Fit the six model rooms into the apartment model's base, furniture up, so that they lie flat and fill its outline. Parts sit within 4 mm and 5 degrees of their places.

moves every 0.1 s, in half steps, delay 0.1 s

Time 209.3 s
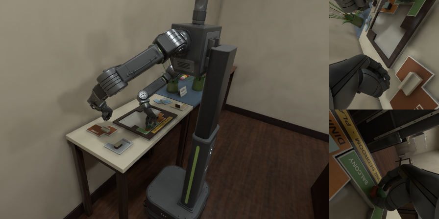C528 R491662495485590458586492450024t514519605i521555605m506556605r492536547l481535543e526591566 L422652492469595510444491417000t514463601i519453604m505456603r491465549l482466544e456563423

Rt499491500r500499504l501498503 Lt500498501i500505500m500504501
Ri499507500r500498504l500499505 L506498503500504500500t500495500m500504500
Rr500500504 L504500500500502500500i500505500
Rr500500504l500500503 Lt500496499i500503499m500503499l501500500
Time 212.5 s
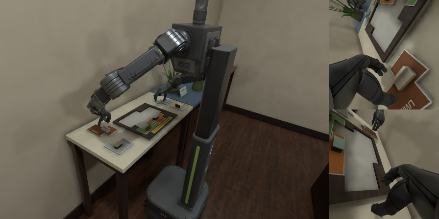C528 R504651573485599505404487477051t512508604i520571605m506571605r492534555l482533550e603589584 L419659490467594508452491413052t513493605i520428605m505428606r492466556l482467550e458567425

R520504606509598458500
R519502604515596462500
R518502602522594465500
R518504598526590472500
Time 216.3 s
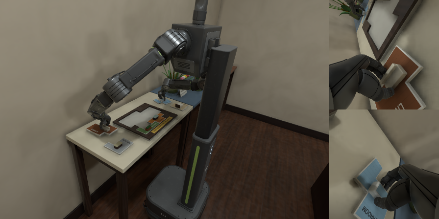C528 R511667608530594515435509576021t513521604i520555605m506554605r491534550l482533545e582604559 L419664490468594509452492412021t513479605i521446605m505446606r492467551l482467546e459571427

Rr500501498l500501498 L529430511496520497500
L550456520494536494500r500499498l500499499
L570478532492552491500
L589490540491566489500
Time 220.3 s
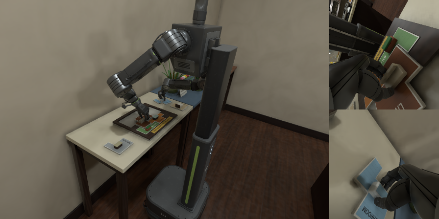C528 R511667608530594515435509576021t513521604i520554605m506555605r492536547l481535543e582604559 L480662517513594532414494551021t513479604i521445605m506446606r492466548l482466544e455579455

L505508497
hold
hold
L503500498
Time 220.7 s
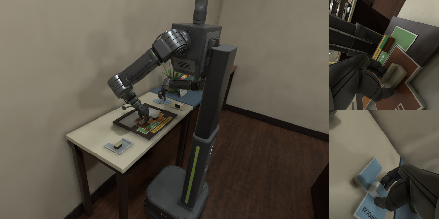C528 R511667608530594515435509576021t513521604i520554605m506555605r492536547l481535543e582604559 L480664516513594533414494551021t513479604i521445605m506446606r492466548l482466544e456580456

hold
hold
R502480499 Lt501490498i499504499m500505499
R502460499 L502498499t500499500i500499500m500501500
R502430499500498500500 Lt500501500m500499500
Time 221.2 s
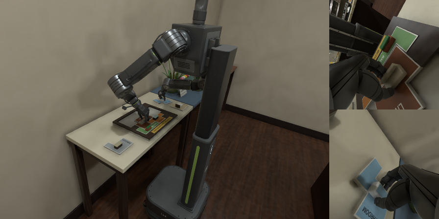C528 R511666608530594515435509576021t512521604i520554605m506555605r492536547l481535543e582604559 L480664516513594532414494551022t513480604i520445605m506445606r492466548l482466544e456580456

R500412496498496501500 L502496499t500501500i500498500m500498500
R496422489493484499500t503519494m499492497r500501500 L502494499t500502500i500498500m500498500
R490444478488472500500 L502486499t500502500i500497500m500497500
R481470467482454501500 L502462499t500508499i500492500m500491499r500500502l500501502
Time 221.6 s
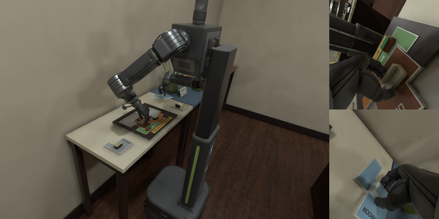C528 R511654608529594515432510573021t513521604i520555605m506555605r492536547l481535543e585603560 L480663516513594533414494551027t513482605i521443605m506443606r492466548l482466544e456580455

R476484456476440502500 L500438496t500511500i500488500m500487499r500501503l500501503
R472492449471426502500 L495434482498500501500t500508500
R469496444469418506500 L487446464496500505500r500500505l501502503
R468498442469414506500 L475468436491498512500r500500504
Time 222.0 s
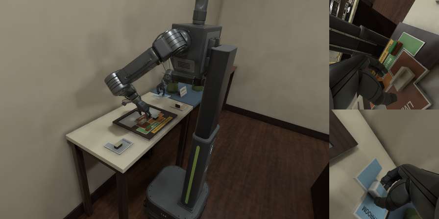C528 R506651601525596512412517545021t513521604i520555605m505555605r492536547l481535543e589601567 L480655515512594532414494551048t513491605i521432605m506431605r492467551l482467546e453576452

R467498441470414508500 L462484407487496521500i499499500l501501502e485456433
R467498441471414509500 L446494372483494530500r500500502e491446414
R467498441474412510500 L435496344478494538500
R468498442475412512500t501518495i498490497 L425498322471494539500l500500501
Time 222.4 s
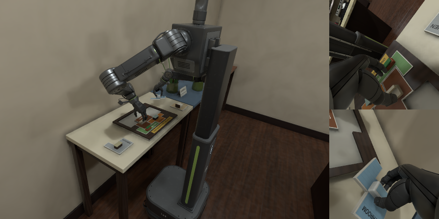C528 R500651591517598506402517497021t513521604i520555605m505555605r492536547l481535543e589597579 L473652500500597526414487550049t513492605i520430605m506430605r492467555l483468549e451570442

R468498442477412513500 L422498312468494536500
R468498442478412514500 L425498322470494528500l500499501
R466498443479412516500 L431498339476496518500
R465498442482410517500 L443498369485498506500
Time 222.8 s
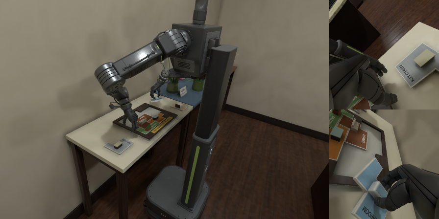C528 R495651582509600501414508449021t513521604i520555605m505555605r492536547l481535543e584594590 L460652471481598510416478549049t513492605i520430605m506430605r492466555l482468550e453560425

R465498442485410518500 L455500399494498497500
R465498442486410519500 L472500433501500490500
R465498442488410520500e408494512 L483500461507500487500
R465498442489410522500e401480524 L492500482506500490500
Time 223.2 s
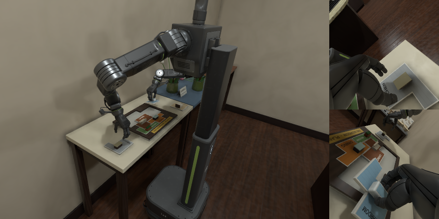C528 R489651572500600495449496414021t513521604i520555605m505555605r492536547l481535543e572593593 L452652455482598507415481550049t513492605i520430605m506430605r492466555l482467550e456554417

R465498442492412523500e395470529 L499502494
R466498443494412522500e390462525 L502516499
R467498445495412524500e387460515 L503530501
R467498445498412524500e385456507 L503540501498500501500
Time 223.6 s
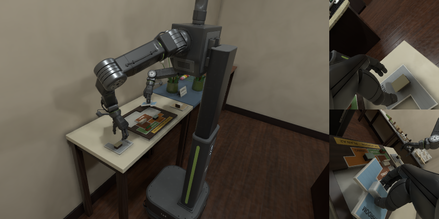C528 R483651562492599489496488401021t513521604i520555605m505555605r492536547l481535543e556590597 L452654454486599509415483549049t513492605i520430605m506430605r492466555l482467550e457553416

R466498443500412528500e384454498 L502538499
R466498443502414529500e386452488
R469498444505414529500e390450479 L502512499
R470498446507418528500e395448472
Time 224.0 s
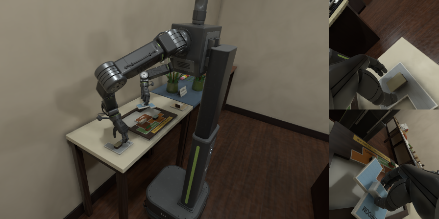C528 R477652553484597483545491411021t513521604i520555605m505555605r492536547l481535543e538583597 L451659454486599508415483549049t513492605i520430605m506430605r492466555l482467550e456557419

R472498449507422528500e402450468
R477500458507434526500e421460466
R481502467507448521500
R488508479503466514500
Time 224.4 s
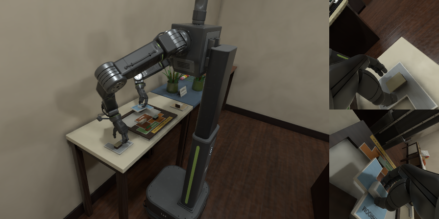C528 R472652545478595478577504437021t513521604i520555605m505555605r492536547l481535543e523575593 L451660454486599508415483549049t513492605i520430605m506430605r492466555l482467550e456557419

R495514487502480508500
R500518496
R503520496
R503518501
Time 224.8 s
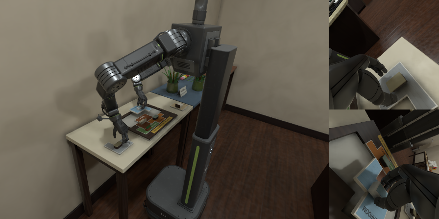C528 R470654543476594477584508447021t513521604i520555605m505555605r492536547l481535543e519575589 L451660454485599508415483549049t513492605i520430605m506430605r492466555l482467550e456557419

R503512501 L503498501
R503506501
hold
Rt500518494
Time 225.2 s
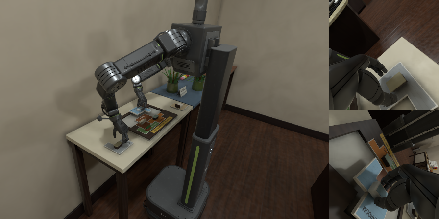C528 R470656543476594477584508447021t513521604i520555605m505555605r492536547l481535543e519576587 L451660454486599508415483549049t513492605i520430605m506430605r492466555l482467550e456557419

hold
hold
hold
R504504503497500499500 L503508501t500497500i500503500m500503500
